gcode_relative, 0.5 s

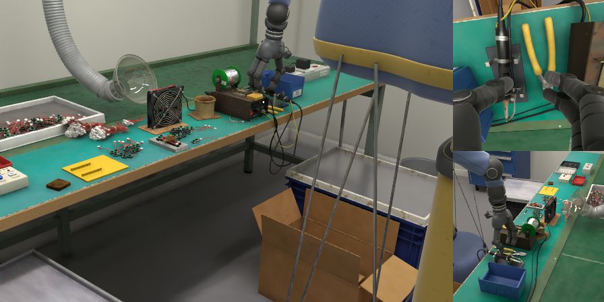R 811 -524 79, 13 -3 -99, 12 99 -1, 47, tips 0 -36 177, 15 34 178, -15 34 178. Camera -361 928 574, 63 -68 -37, -72 -69 4

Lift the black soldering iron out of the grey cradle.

G91 G1 X0.3 Y-34.6 Z5.7 A-0.5 B-3.3 C-0.1 S47.5
